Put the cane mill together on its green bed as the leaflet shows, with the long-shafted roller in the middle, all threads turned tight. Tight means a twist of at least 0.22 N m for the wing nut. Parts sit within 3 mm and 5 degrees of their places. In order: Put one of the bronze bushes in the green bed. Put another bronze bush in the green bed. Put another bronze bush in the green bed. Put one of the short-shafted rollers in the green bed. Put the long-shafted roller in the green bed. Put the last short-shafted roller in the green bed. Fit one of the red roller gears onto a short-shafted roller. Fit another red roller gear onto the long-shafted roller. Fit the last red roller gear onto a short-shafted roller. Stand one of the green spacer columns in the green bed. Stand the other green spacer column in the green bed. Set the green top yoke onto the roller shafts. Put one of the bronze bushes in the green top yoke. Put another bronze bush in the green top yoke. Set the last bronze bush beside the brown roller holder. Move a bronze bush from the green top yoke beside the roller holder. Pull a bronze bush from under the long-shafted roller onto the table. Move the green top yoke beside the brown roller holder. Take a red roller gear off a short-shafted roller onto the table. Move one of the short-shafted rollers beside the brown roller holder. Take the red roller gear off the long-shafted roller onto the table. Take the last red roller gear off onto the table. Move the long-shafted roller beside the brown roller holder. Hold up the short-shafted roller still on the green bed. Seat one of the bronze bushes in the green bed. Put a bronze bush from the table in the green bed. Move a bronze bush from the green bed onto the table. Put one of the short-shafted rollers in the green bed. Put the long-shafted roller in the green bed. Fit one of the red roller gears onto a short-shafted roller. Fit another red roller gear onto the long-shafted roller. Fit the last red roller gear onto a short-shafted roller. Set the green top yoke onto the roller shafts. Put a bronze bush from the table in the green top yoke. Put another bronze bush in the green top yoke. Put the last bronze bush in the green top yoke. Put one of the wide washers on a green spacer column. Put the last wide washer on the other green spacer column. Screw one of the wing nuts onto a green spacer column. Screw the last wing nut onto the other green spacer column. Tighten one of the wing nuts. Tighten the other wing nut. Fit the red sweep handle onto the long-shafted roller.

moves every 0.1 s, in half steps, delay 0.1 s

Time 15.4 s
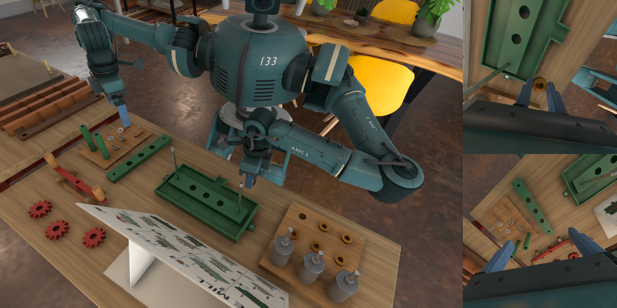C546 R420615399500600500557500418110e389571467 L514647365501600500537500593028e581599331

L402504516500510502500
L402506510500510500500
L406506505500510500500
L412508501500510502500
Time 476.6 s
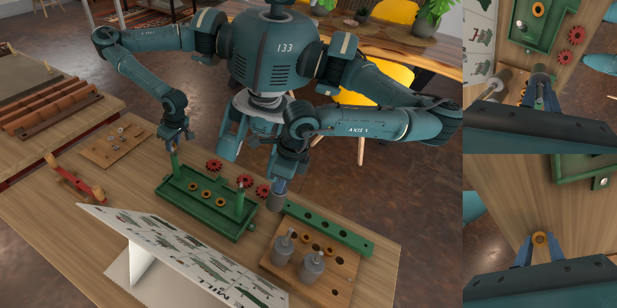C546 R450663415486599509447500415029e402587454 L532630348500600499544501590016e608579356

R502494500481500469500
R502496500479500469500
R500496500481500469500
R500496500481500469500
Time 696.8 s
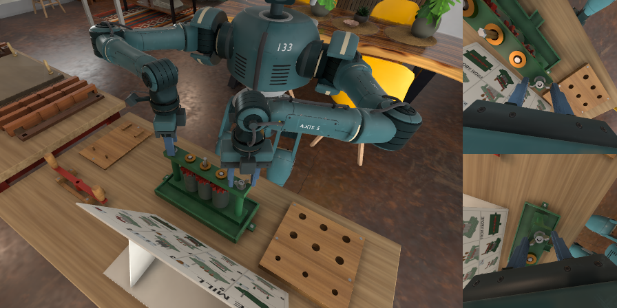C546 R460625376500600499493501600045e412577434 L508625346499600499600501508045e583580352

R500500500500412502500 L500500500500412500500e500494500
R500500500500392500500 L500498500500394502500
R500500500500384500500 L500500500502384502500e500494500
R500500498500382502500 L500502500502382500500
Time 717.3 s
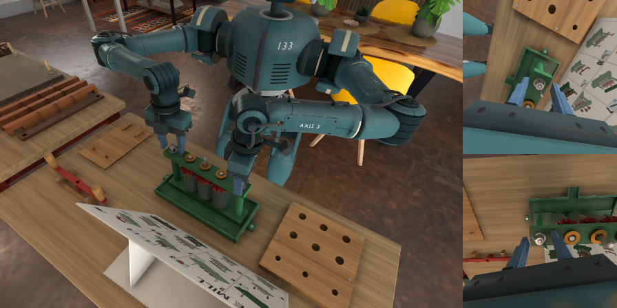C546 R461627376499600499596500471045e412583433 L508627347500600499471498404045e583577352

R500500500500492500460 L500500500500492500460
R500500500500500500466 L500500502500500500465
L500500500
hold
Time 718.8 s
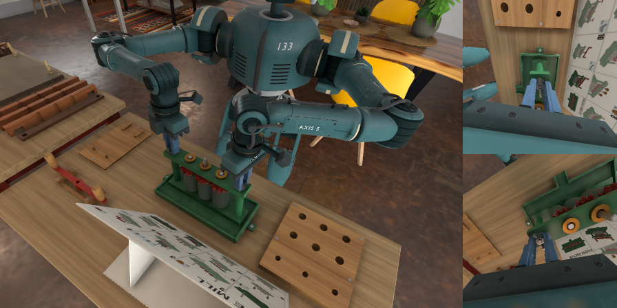C546 R460626376499600499564500423016e412583433 L508627347500600499424499435016e583579352

R500502500500608498500 L500500498498608500500
R500502500500608500500 L502500498498608500500e502500500
R500502500500604500500 L502500498498604500500
R500500502500586500500 L502500498498584500500
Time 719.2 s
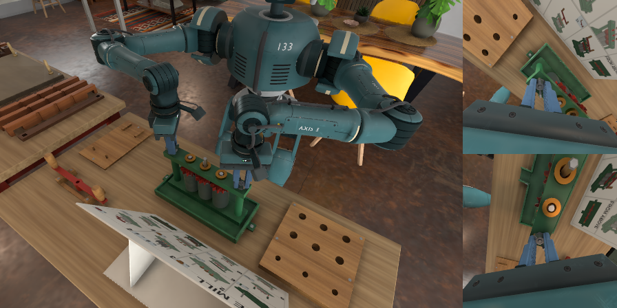C546 R460627376500600499490499401016e412582433 L508627347499600499400499510016e583579352

R500500502500564500500 L502500498498564500500
R500500502500554500500 L502500498498556500500
R500500502500554500500 L502500498498554498500
R500500502500554500500 L502500498498552498500e498496500
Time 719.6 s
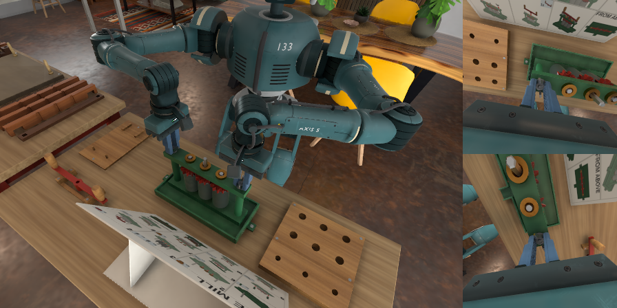C546 R460627376500600499440499420016e412582433 L507627347499600499420500560016e583580352

R500500502500552500500 L502500498498552500500
R500500502500552500500 L502500498498552500500
R500500502500554500500 L502500498498554498500
R500500502500554500500 L502500498498554498500
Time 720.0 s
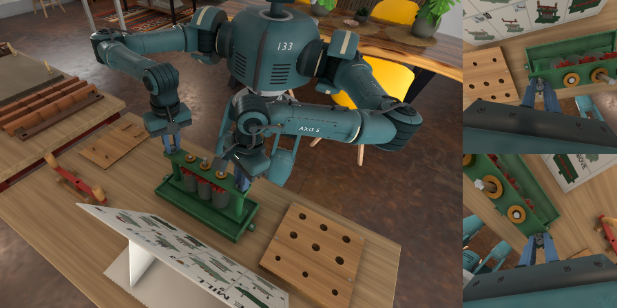C546 R460627376499600499414499450016e412581433 L507627347499600499449500586016e583580352

R500500502500552500500 L502500498498552500500
R500500500500492500500 L500500500500492500500
hold
hold
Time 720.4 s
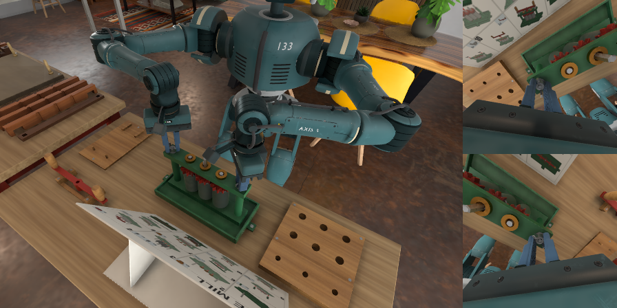C546 R460626376499600499405499470016e412581433 L507627347499600499469501595016e583581352

hold
hold
R502500498500520500500
R502500498500542500500
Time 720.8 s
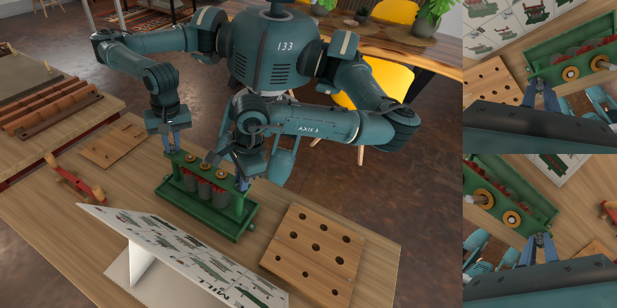C546 R460626376499600499406499466016e412581433 L507627347499600499464501593016e583581352

R500500500500554500500
R500500500500492500500 L500500500
hold
hold
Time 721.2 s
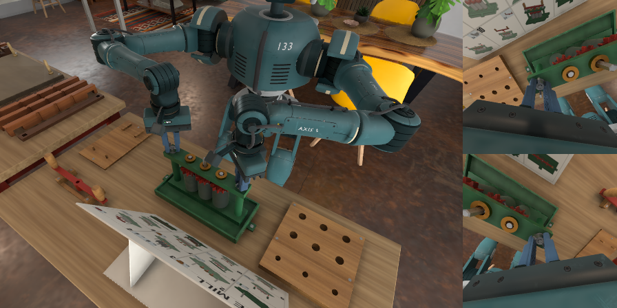C546 R460626376499600499403499476016e412581433 L507627347499600499464501593016e583581352

hold
hold
R500500500500512500500 L500500500500512500500
R500500500500524500500 L500500500500526500500
R500500500500532500500 L500500500500534500500
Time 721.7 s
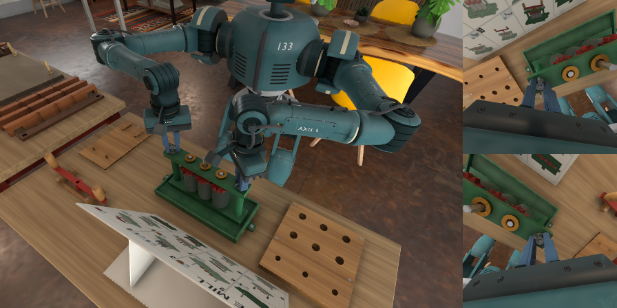C546 R460626376499600499403499477016e412582433 L507627347499600499466501594016e583581352

R500500500500530500500 L500500500500532500500
R500502500500520500500 L500500500500520500500
hold
hold
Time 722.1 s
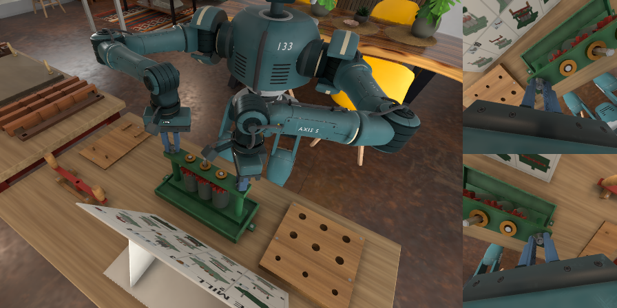C546 R460626376499600499400499495016e412581432 L507627347499600499485500599016e583582352

R500502500500504500514 L500500500500502500514
hold
hold
hold
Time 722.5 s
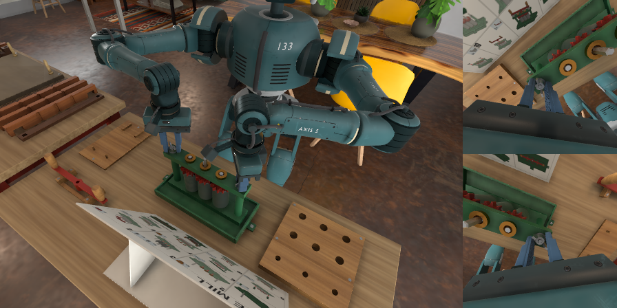C546 R460627376499600499400499496029e412582432 L507627347499600499486500599025e583582352

R500496500 L500498500
R500486500 L500488500
R500474500500500500511 L500476500
R496468500500498498500 L504470500
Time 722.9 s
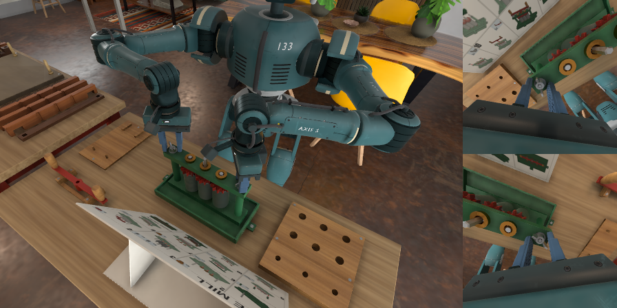C546 R460625376499600499400499497030e412581432 L507626347499600499486500599030e583581352

R490470498500496500500 L508470500
R476476499500490500500 L522474501
R464484497500484500500 L536478503
R448494498500480500500 L558480506
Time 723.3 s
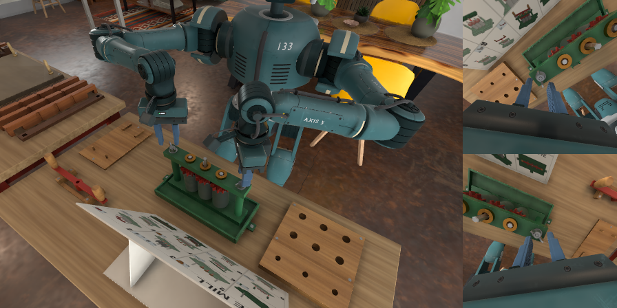C546 R458619376499600499400499493030e412579434 L510620347499600499486500599030e584579352

R434502496500476500500 L576482507e576490509
R418510495500470500500e481502537 L592484507
R408516495500466500500e481502539 L602486508
R400520496500464502500e483512535 L604490508498500498500
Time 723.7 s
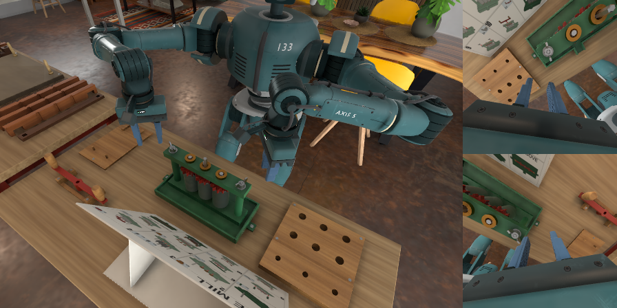C546 R444619375500600499403499475041e408579440 L525616348499600499486501599030e600577354

R396528496500464502500e485518533 L606492508
R394530496500464500500 L606492508
R396534496500464500500 L606494510
R402538496500464502500 L606494510
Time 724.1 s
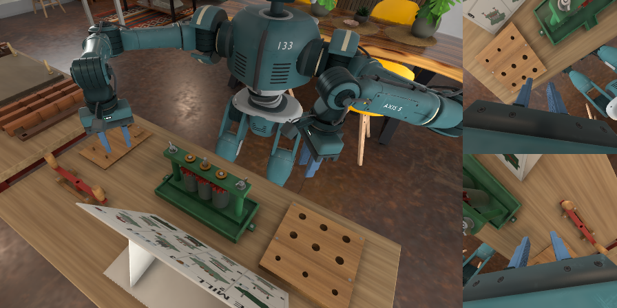C546 R422624374500600499413499450041e405582447 L548614350499600498486502599030e621577362

R408538495500466502500 L606494508
R416538495500470502500 L606496508
R426538495500472502500 L604498508
R438538496500476500500 L600500508
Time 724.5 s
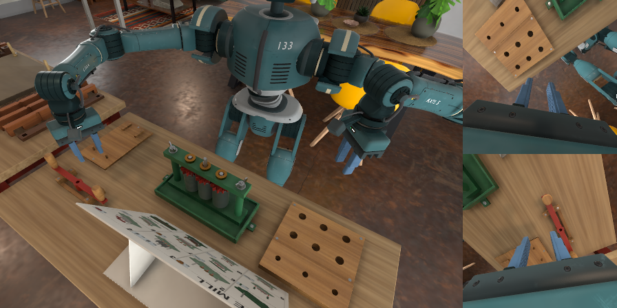C546 R401633373500600499428499431041e404585448 L572613352499600498486502599030e640580377

R448538498500480500500 L590504509
R458538498500482502500 L568506506
R466538497498486502500 L544508502
R474542497498488500500 L524508501
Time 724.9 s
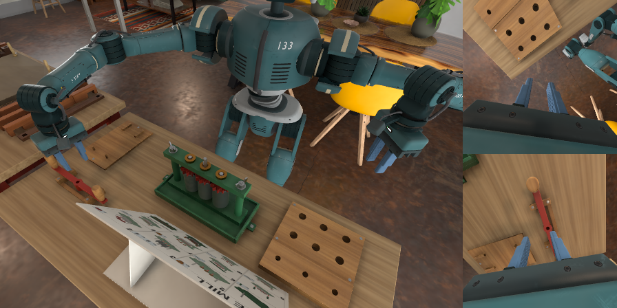C546 R390641372500600500440500420041e405588446 L591613354499600499486501599030e652582393

R480544501500492500500 L510508502
R488540500500494500500 L504504500
R492534500
R498524498
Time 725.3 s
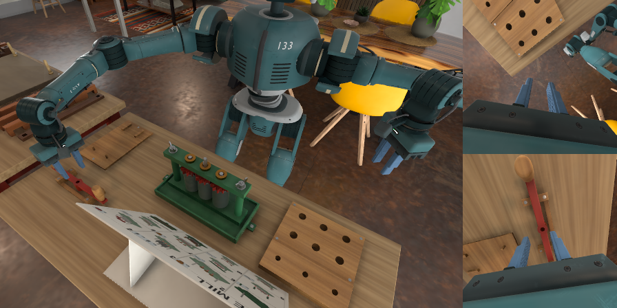C546 R385650372500600499445499416041e406591445 L594615354500600499486501599030e653583396

R500514500
R500506500
hold
hold
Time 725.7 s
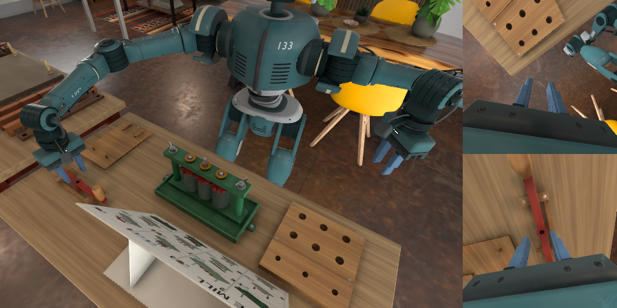C546 R385654372500600499446499416041e406593444 L594615354500600499486501599030e653583396

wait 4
R498508496500498502500
R498518494
R498532496502498500500
R498538498500498500500
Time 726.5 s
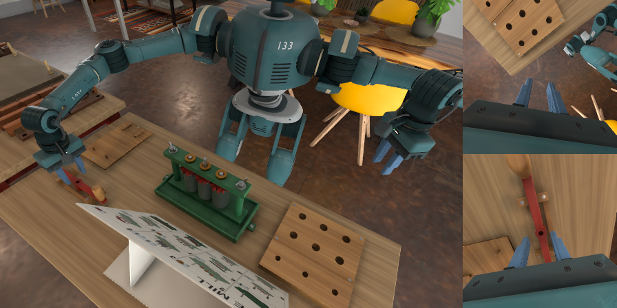C546 R384656371499600499447499415041e407594443 L594615354500600499486501599030e653583396

R500534498
R500524500
R500514500
R500510500
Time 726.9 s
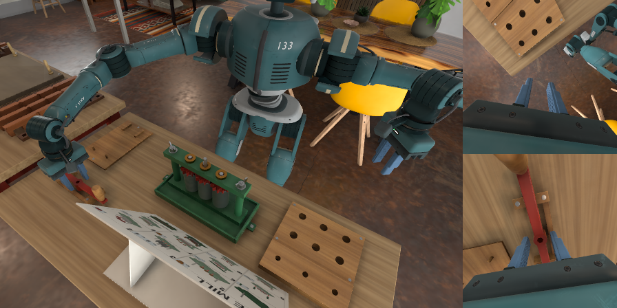C546 R384662371499600499447499415041e408597442 L594615354500600499486501599030e653583396

hold
hold
R500498500500500500460
hold
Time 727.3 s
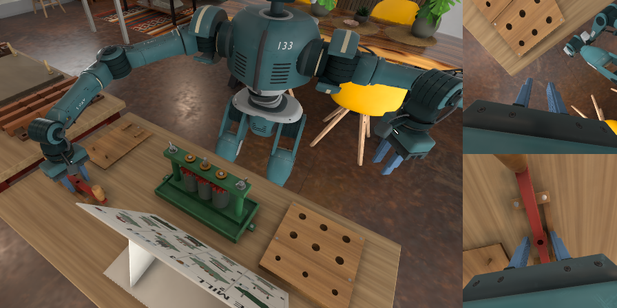C546 R384664371499600499447499415041e408597442 L594615354500600499486501599030e653583396

R498500500
hold
hold
hold
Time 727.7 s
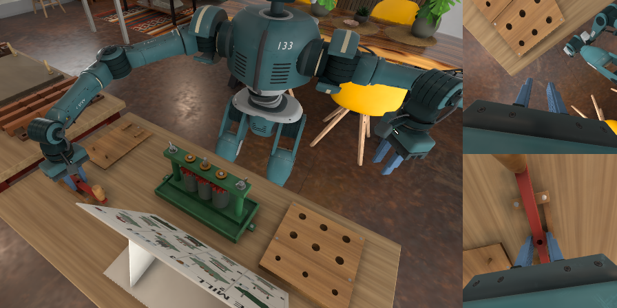C546 R384664371499600499447499415026e408597442 L594615354500600499486501599030e653583396

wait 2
R500488500
R500474500
R500458498 L500500500
R502452498
R510456494
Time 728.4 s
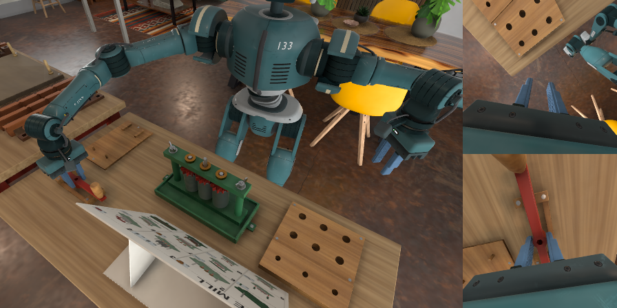C546 R384659371499600499447499415026e407595443 L594615354500600499486501599030e653583396

R522462491
R539462485
R555458480
R573454477
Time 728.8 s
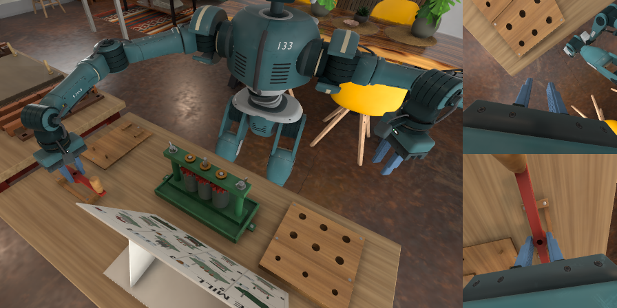C546 R388651369499600499447499415026e407592443 L594615354500600499486501599030e653583396

R583450477
R591448479e505474484
R593448481
R598448484
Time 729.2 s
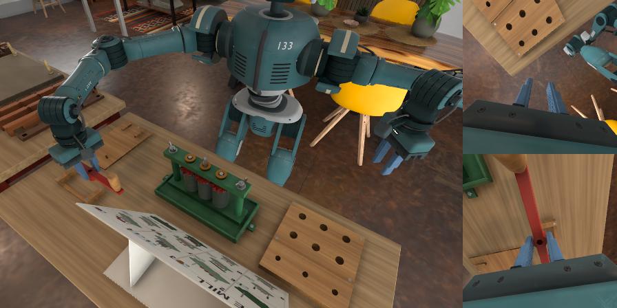C546 R408640364499600499447498415026e408587439 L594615354500600499486501599030e653583396

R598450486
R596450489
R598450490
R600454494
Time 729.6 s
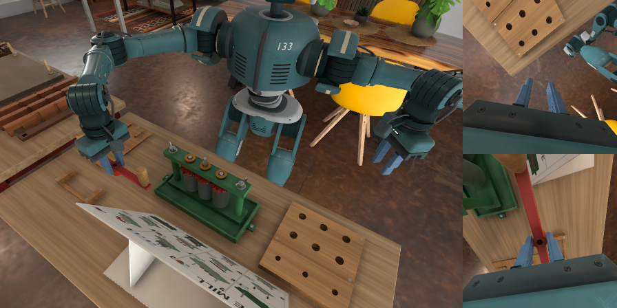C546 R427630361499600499447498415026e410584435 L594615354500600499486501599030e653583396

R600454498
R598456500
R594458503
R592464505
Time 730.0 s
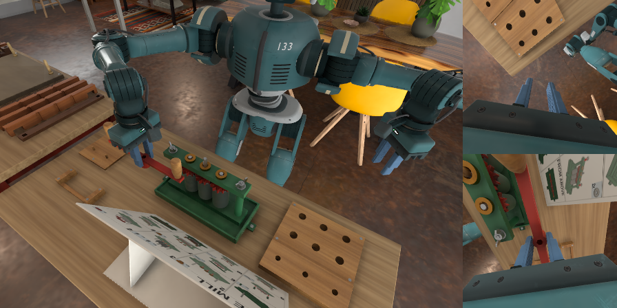C546 R448621361498600499447498415026e416580427 L594615354500600499486501599030e653583396

R588466507
R584470511
R581474513
R575480513e529474477
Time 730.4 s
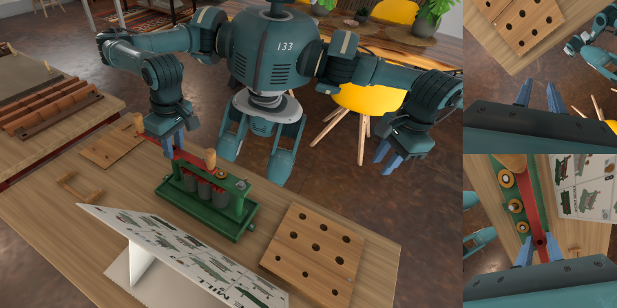C546 R467614363499600499447498415026e422576420 L594615354500600499486501599030e653583396

R567486514e527462483
R553492514e520470489
R538498511
R524502507
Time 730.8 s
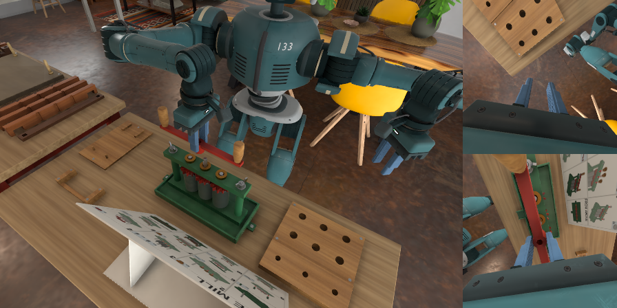C546 R482611366498600499447498415026e428570416 L594615354500600499486501599030e653583396

R512504506
R504502502
hold
R500498500
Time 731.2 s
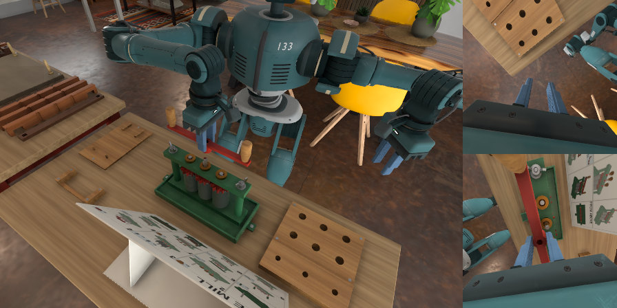C546 R485612367499600499448499415026e429570415 L594615354500600499486501599030e653583396

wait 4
R500496498
R500498494
R500498492
R500498490
